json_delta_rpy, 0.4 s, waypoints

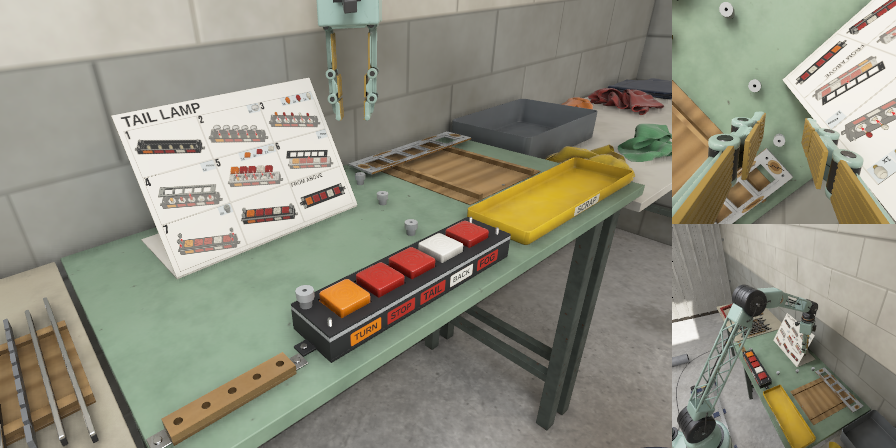R 769 -352 207, 0 2 -100, 100 1 0, 47. Base. Camera 606 619 444, 19 -86 -46, -98 -19 -5

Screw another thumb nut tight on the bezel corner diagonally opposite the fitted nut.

{"arm": {"position": {"x": 0.5, "y": -68.5, "z": -66.5}, "rotation": {"roll": -1.1, "pitch": 0.0, "yaw": 0.5}}}
